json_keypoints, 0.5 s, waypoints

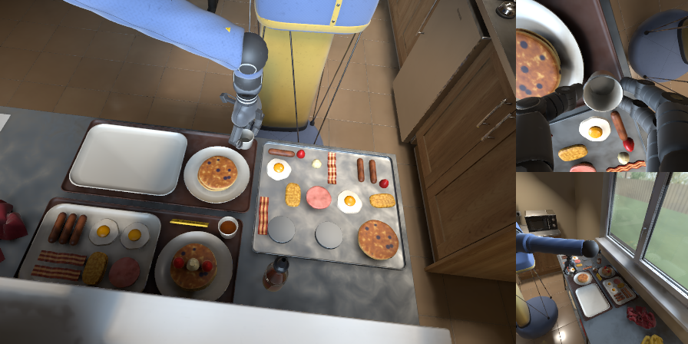R 477 -214 80, -1 1 -100, -86 50 2, 48, tips 0 -36 176, 15 35 178, -15 34 178. Base. Camera 1115 -228 938, -51 6 -86, -1 100 7
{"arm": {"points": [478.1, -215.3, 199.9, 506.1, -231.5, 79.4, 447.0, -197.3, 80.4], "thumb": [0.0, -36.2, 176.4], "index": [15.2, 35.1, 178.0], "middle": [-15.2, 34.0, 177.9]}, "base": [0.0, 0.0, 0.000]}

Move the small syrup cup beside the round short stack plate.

{"arm": {"points": [477.6, -215.3, 170.8, 499.4, -228.1, 50.4, 452.9, -201.1, 51.1], "thumb": [0.0, -30.3, 174.9], "index": [15.2, 30.3, 177.2], "middle": [-15.2, 30.7, 177.3]}, "base": [0.0, 0.0, -0.001]}
